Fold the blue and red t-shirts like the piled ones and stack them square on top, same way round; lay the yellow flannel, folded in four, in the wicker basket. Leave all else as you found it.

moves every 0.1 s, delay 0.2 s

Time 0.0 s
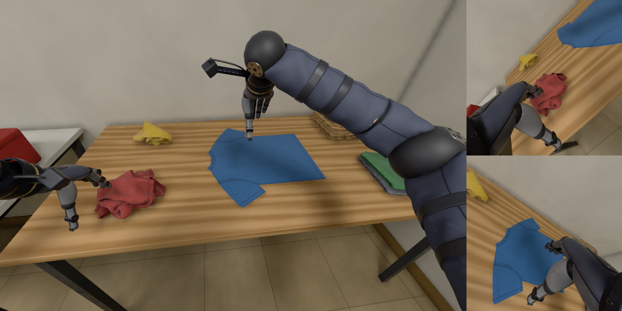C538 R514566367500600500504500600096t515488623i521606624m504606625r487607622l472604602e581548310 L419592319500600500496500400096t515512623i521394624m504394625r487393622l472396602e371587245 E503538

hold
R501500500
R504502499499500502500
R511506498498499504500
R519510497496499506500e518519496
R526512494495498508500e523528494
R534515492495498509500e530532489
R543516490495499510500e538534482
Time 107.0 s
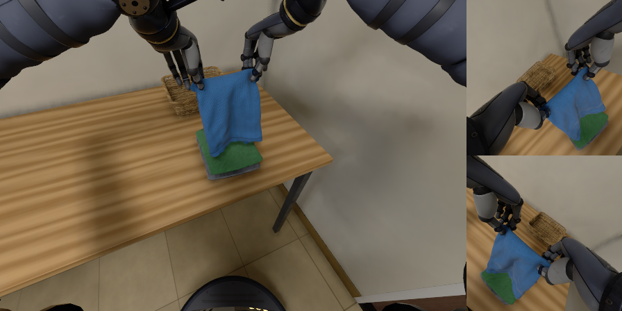C550 R515556357486599491445500584002t519544622i520562626m504560625r487555622l472556609e601534304 L484556347517598501507500400000t518455621i518439626m503441625r487448622l472446610e402534301 E500550

hold
hold
hold
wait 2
R497499509501500501500 L497499509502500500500
R494498519503499502500 L494498518504499500500
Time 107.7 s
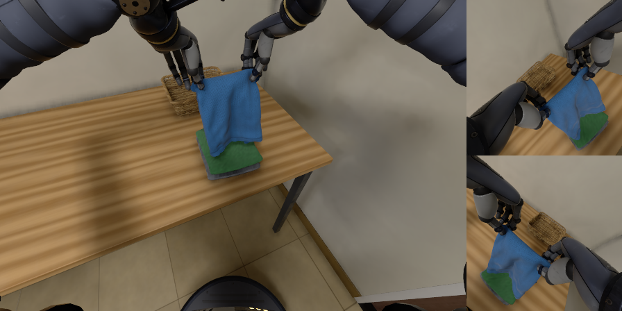C550 R515556357486599491445500584002t519544622i520562626m504560625r487555622l472556609e602534304 L484557347518598501507500400000t518455621i518439626m503441625r487448622l472446610e402534301 E500550

R491498530505499503500 L491498528505499501500
R490499536506499504500 L489498535506499501500
R489499538506499505500t498514494i500487495m500494498 L488498537507499500500
R489499537506499505500t499518491i500484494m500493497 L488498535508499500500
R489499535506499504500t500522489i500482493m500492497e480503509 L488499534507499501500e500503501
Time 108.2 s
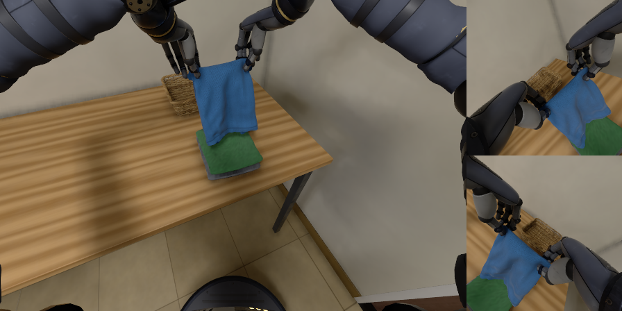C550 R510556371481598497444492582002t519544622i520562626m504560625r487555622l472556609e596536307 L480556360516598509508508401000t518454621i518439626m503441625r487448622l472446610e402536301 E500550

R489499534506500504500t500525487i499480492m501491496 L489500534507499501500e501502501
R489500534506500504500t500528484i499478491m501490495 L489500534507499500500
R489502535506500504500t501531481i498476490m501489495r500499500 L489501534507499500500
R488504536506500503500t501531481 L487504536507500500500t503470482
R487508536505500503500 L487509536506500500500
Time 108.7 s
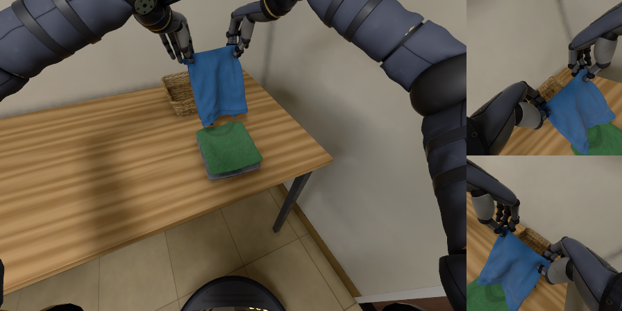C550 R504555390474596506444480580001t520545622i522562626m504559625r487555622l472556609e584538313 L473555379515597521509520402000t518454621i518439626m503441625r487448622l472446610e403538302 E500550

R489512532505500503500 L488512532506500500500
R492514526505501503500l500499500 L490513525506500501500
R497513513504501502500i504475490 L495513512e497507499
R501512500503501502500 L501514499503500500500e494506497
R505514489 L504514489503499500500e491507495
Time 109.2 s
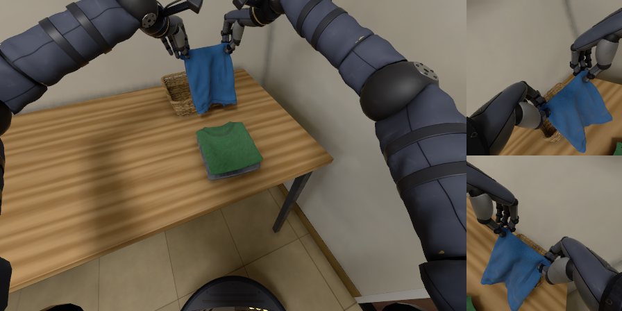C550 R498561407469594514445470578000t519546621i516563626m504558625r487554622l472556609e568543316 L467561396514594531508530405000t518454621i518439626m503441626r487448622l472446610e405543304 E500550

R507515483501500501500 L506515483
R508516479501500501500t501527485i504477491m501491496e534507493 L507515479502500500500
R509516476501500501500t502530482i504475490m501490495 L508516476
R509515476501500501500 L508514476501500500500
R508513477i502474489r500499500 L508513478501500500500
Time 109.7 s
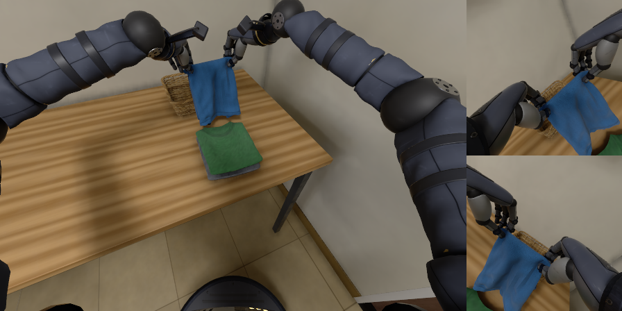C550 R501570400467593517446467577000t520546621i517563626m504558625r487554622l472556609e580549315 L470570389514593535508534406000t518454621i518439626m503441626r487448622l472446610e401548302 E500550

R507512479500500501500m500489495 L507513479
R507512479500500501500t500528484i502475490m500490495 L507513479501500500500
R507512479500500501500t499524487i501477492m500491496 L507511479
R508511478500500502500t496518492i497482494m501493497 L508510479501499499500e497503498
R508510478t494513495i493486496m501494498l500499500 L508511479501499499500e498503499
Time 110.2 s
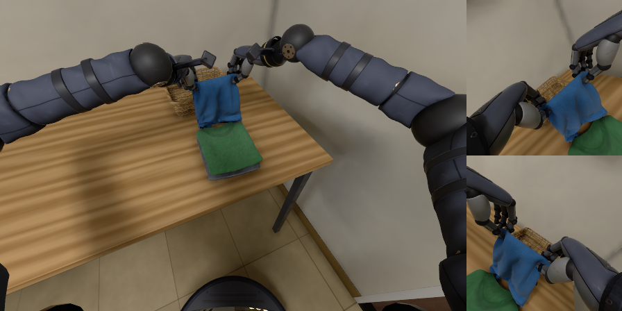C550 R505577388466592519447464577000t524545622i527562626m504558625r487553622l472556609e594553310 L474577377514592537508536407000t518454621i518439626m503441626r487448622l472446610e397552300 E500550

R508509479500500501500i496485495r500499500 L508510479e497504499
R506507483 L506507483
R504505488500500501500t497514494 L503504488501500500500
R502502494e505497497 L502502494
R501501498500500500500e503497498
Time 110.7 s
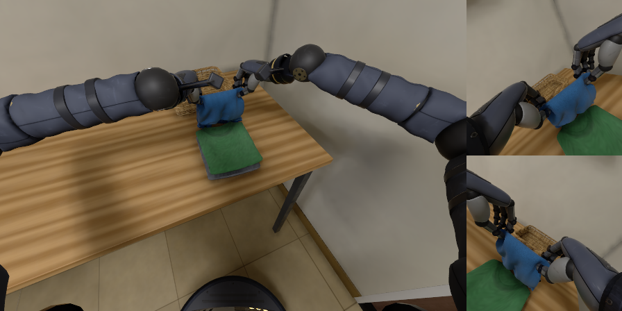C550 R508581378464591520448463577001t521544623i522562627m504558626r487552622l472555609e604556305 L478581367515591538510537408000t518454621i518439626m503441626r487448622l472446610e396554299 E500550

R500500500
hold
hold
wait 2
R502502496 L501502496
R503504492 L503505491500499499500
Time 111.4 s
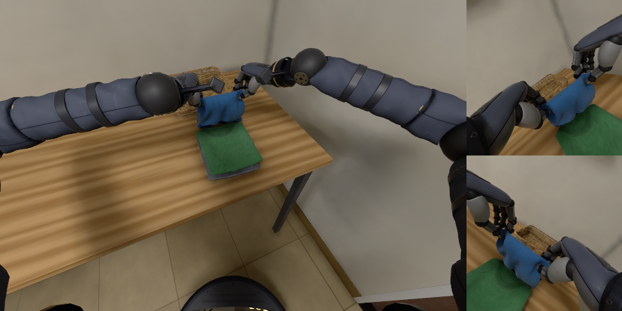C550 R509582377464591520448463577001t521544623i522562627m504558626r488552622l472555609e605556304 L478582366515591539509538408000t518454621i518439626m503441626r487448622l472446610e396554299 E500550

R505507487 L505508486
R506509484500500501500 L506509484
R506511483 L506511483500500499500
R506511483 L506511483
R506511484499500500500 L505511484
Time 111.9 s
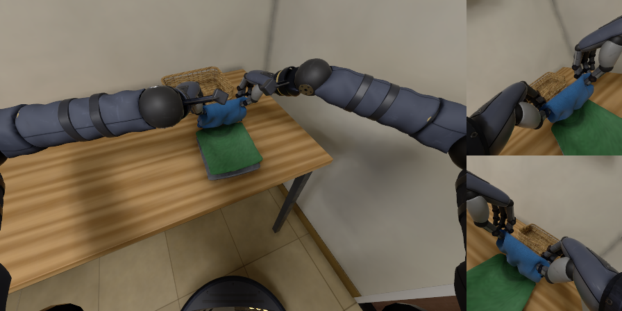C550 R511585371463591520448462577001t521544623i522562627m504558626r488552622l472555609e609558301 L480585360516591539511538408000t518454621i518439626m503441626r487448622l472446610e397556299 E500550

R506511484 L506511484e503504502
R505512484 L506512483e503505502
R506512484500501500500 L506512484500499500500e504506503
R506512484 L506512484e504508503
R506512484 L506512484e504507503
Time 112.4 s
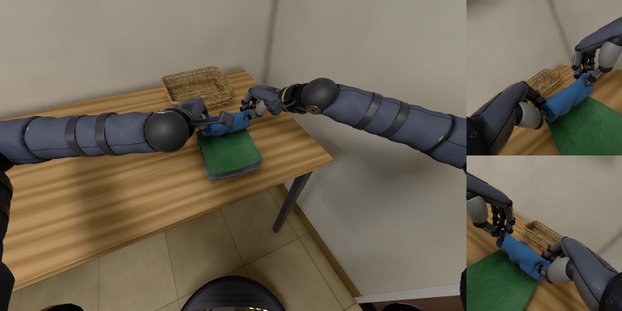C550 R514591363463591519449462577001t521544623i522562627m504558626r488552622l472555609e615562297 L484592351516591539511537408000t518454621i518439626m503441626r487448622l472446610e397559300 E500550

R505512484 L505512484
R505512485 L505513484
R505513485499500500500 L506513485500499500500
R506513485 L506513485
R506514485500501500500 L505513485
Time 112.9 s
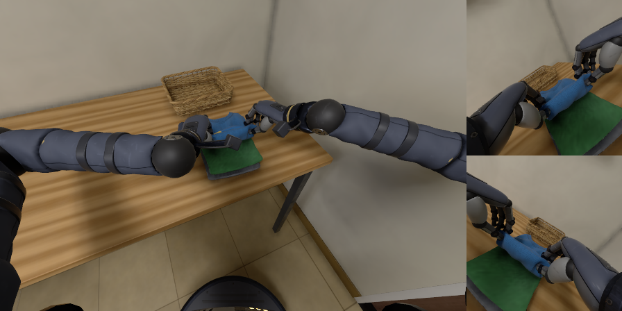C550 R517598354463591520449462578001t521544623i522562627m504558626r488552622l472555609e619566291 L487598343516591539512537408000t518454621i518439626m503441626r487448622l472446610e400564301 E500550

R506513485e508505489 L505514485
R505514485 L505514485500499500500
R505514486 L505513486e509507504
R504511489 L504511489e507505503
R503507492 L503507493
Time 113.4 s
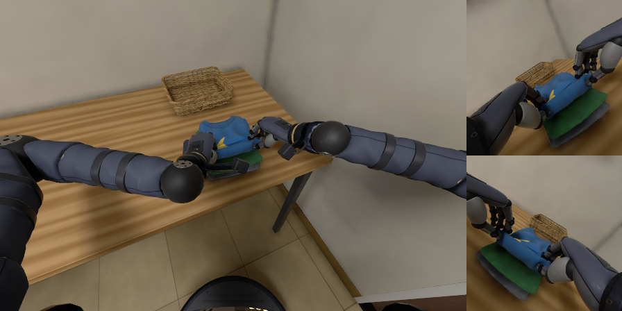C550 R520606347463591520450463578001t521544623i522562627m504558626r488552622l472555609e624570285 L490606335516591539513537408000t518454621i518439626m503441626r487448622l472446610e404570303 E500550

R501504496500501500500 L501504495
L500502498
hold
hold
R500500499 L500500499
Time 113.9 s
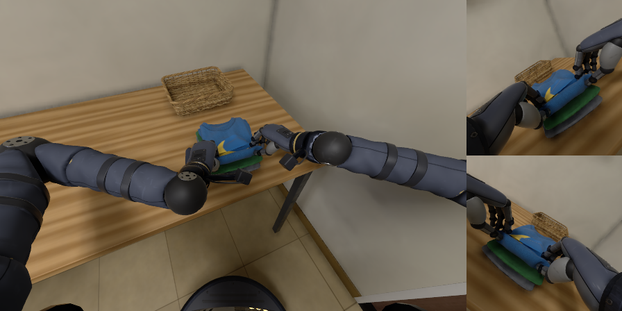C550 R521608344463591520451462579001t521544623i522562627m504558626r488552622l472555609e625572283 L491608332516591539513538408000t518454621i518439626m503441626r487448622l472446610e407572304 E500550

R501501498t496509496i499488496m500496498r500502500l500501500 L501500499t501479489i502522492m501509496r500498500l500498500
R501501497t495498500i499493498m500500499r500506500l500505500 L501501498t498497498i502510496m501504498r500494500l500494500
R501500496t495490501i499497498m500502499r500508500l500507500 L501501497t496511503i501502499m501499500r500491500l500492500
R501500496t495487501i499501499m500506500r500509500l500507500 L501500496t495515503i499497499m501496500r501491500
R502500497t496491501i500501499m500504500r500505500l500505500 L501500497t496512502i500498500m500497500r500495500l500495500
R502500497499499501500t497489500i500506499m500507500r500507500l500507500 L501500497t497513500i500493499m500493499r500494500l500492500
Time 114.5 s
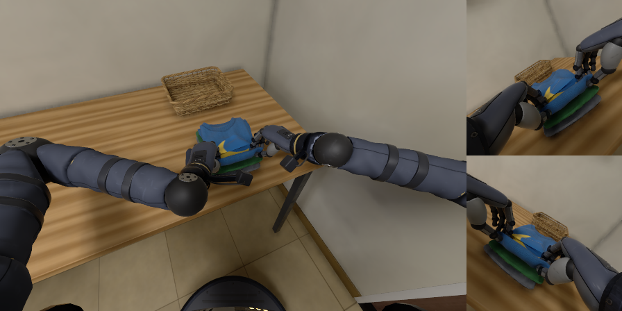C550 R521608343463591520451462579006t518539624i521561626m504559625r488557622l472559609e625572282 L491609332515591539513537408004t518459623i521440626m504441625r487443622l472441610e407572304 E500550

R501500496t499496500i500504500m500503500r500504500 L501500496499500500500t499503500i500497500m500497500r500497500l501495500
R501500496t500495500i500506500m500505500r500506500l501507500 L501499496t500504500i500494500m500494500r500494500l501493500
R501499496500500499500t501498500i500505500m500504500r500505500l501505500 L501498496t501502500r500495500l500495500
R502498496499500499500t501496500i500505500m500505500r500505500l500505500 L501498496499500500500t501504500i500495500m500495500r500494500l500494500
R502498496 L501498496t501502500i500497500m500498500r500497500l500497500
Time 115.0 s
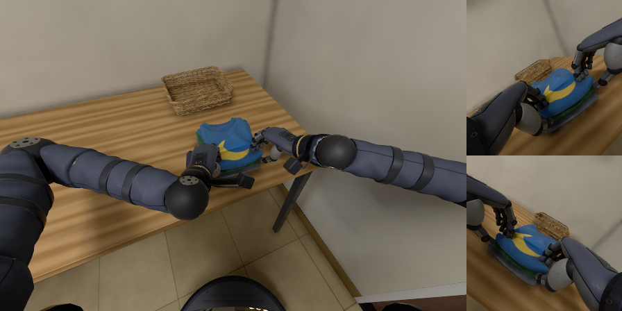C550 R522609341462591519451463579025t514526624i521566625m504566625r487566622l472568609e627572280 L492609330515591538513537408025t514474625i521434625m504434625r487434622l473432610e408573304 E500550

R502498496498500499500t500497500i500503500m500503500r500503500l500503500 L501498496498500499500t500503500i500497500m500497500r500497500l500497500
R502496497498500498500 L501497496497500499500t500502500
R503491498497500497500i500501500 L499492496495500500500
R503487499495500496500 L498486496493500500500
R504482500493501494500 L497482497491499501500
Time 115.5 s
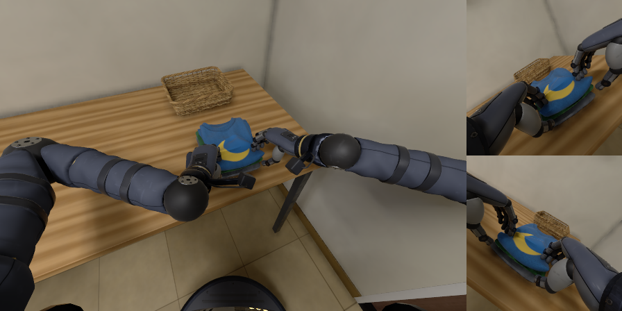C550 R523607339464592517450466579035t515522624i521572625m504572625r487573622l473574609e627570280 L492607327516592536514534407035t515478625i521428625m504428625r487428622l472426610e409573304 E500550

R505480500493501492500 L495480498491499502500e499483503
R506480500495501492500 L493481498492500503500e495482502
R507481499496502493500 L490483498493501503500e492484498
R508482499497504494500 L485485498494501503500
R508483500497505494500 L481485498495501504500
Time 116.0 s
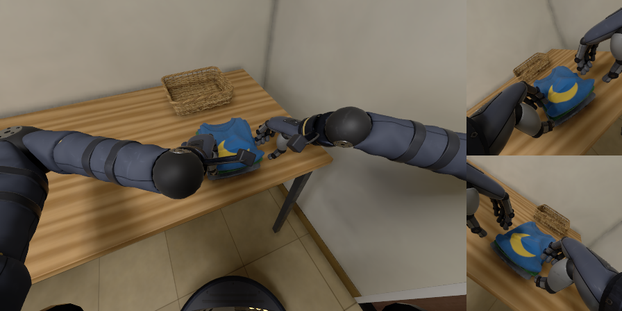C550 R526599338475597508448480583036t515522624i521572625m504572625r487573622l473575609e626561284 L490599325514597522514520403036t515478625i521428625m504428625r487427622l472425610e408566305 E500550

R509484499497506494500 L476486498495501504500
R511483500497507494500 L472487498495502503500
R512484499497508495500 L467487497495503503500
R513484499497509495500 L463487496495503504500
R514484499497510495500 L459488497495503504500
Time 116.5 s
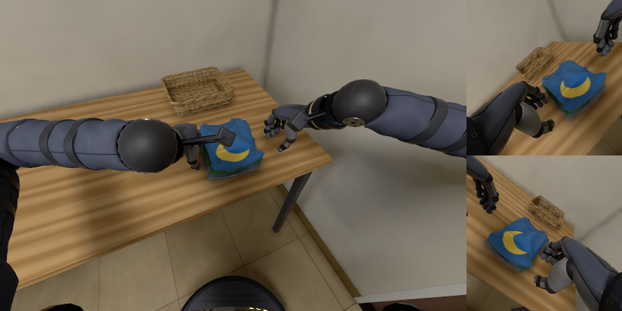C550 R532590338487599504455490589036t515522624i521572625m504572625r487573622l473575609e625555286 L479592324508599512510511401036t515478625i521428625m504428625r487427622l472425610e397560299 E500550

R515484500498511495500e498484501 L456489497495503503500
R516485499498511495500 L451490497496504503500
R516486499498512495500 L450491497497504503500
R513489499498510496500 L459493498497503502500
R510492500499507497500 L471496499498503501500
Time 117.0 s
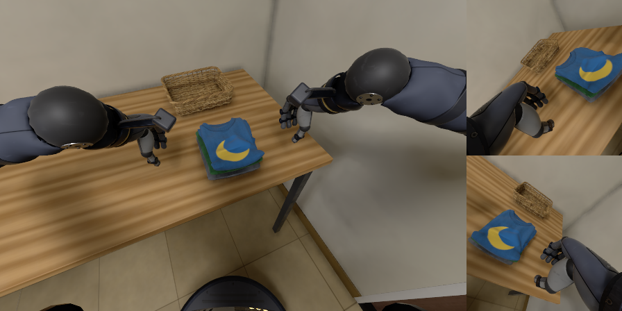C550 R540581337496600501472498596036t515522624i521572625m504572625r487573622l473575609e625548286 L456585321503600503503502400036t515478625i521428625m504428625r487427622l472425610e378556278 E500550

L485498500499502501500
R502499500500501500500 L495499500
R501500500
hold
hold
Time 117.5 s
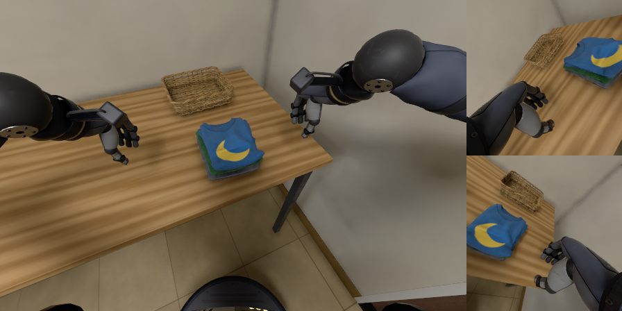C550 R545578337500600500483500599036t515522624i521572625m504572625r487573622l473575609e624545286 L442583321500600500499500400036t515478625i521428625m504428625r487427622l472425610e370554263 E500550

B500500503
B500500508
B500500514
B500500519
B500500525
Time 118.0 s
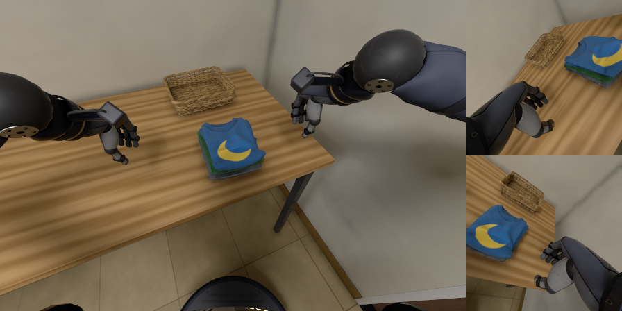C550 R545578337500600500483500599036t515522624i521572625m504572625r487573622l473575609e625545285 L442583321500600500499500400036t515478625i521428625m504428625r487427622l472425610e370554264 E500550

R499500500 B500500531
L499500500 B500500536
R499500500 B500500540
B500500545
L500500499 B500500550
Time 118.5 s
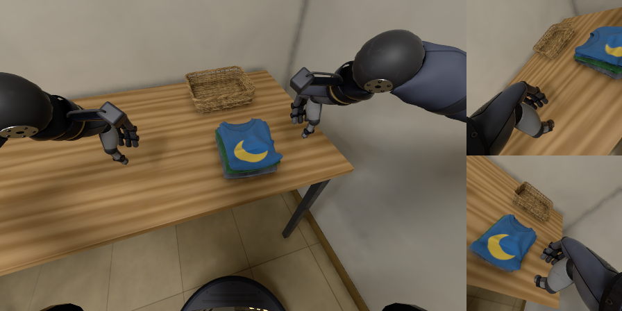C550 R544578337500600500483500599036t515522624i521572625m504572625r487573622l473575609e625545284 L442583321500600500499500400036t515478625i521428625m504428625r487427622l472425610e371554265 E500550

B500500555
R499500500 B500500560
B500500564
B500500567
B500500570
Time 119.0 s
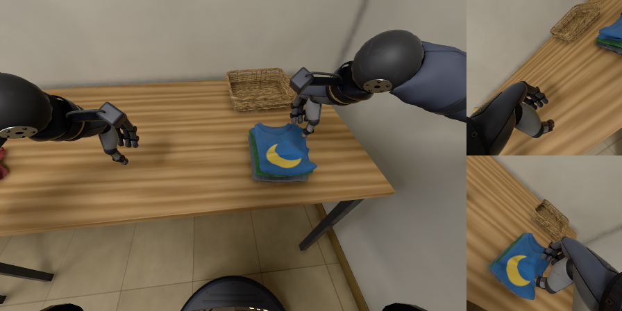C550 R544578337500600500483500599036t515522624i521572625m504572625r487573622l473575609e626545283 L442583320500600500499500400036t515478625i521428625m504428625r487427622l472425610e371554266 E500550

B500500573
L499500499 B500500576
B500500579
B500500582
B500500584
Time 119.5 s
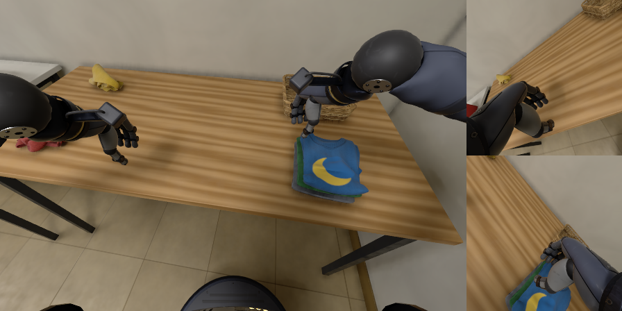C550 R544578337500600500483500599036t515522624i521572625m504572625r487573622l473575609e626545283 L442583320500600500499500400036t515478625i521428625m504428625r487427622l472425610e371554266 E500550

L500500500500499500500 B500500585
B500500586
B500500587
B500500587
R499499500 B500500587
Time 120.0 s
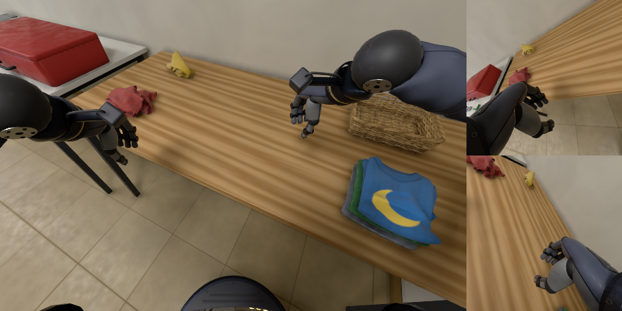C550 R544578337500600500483500599036t515522624i521572625m504572625r487573622l473575609e626545282 L442583320500600500500500400036t515478625i521428625m504428625r487427622l472425610e371554267 E500550

B500500587
B499500587
B499500585
L500499499 B500500584
B501500582
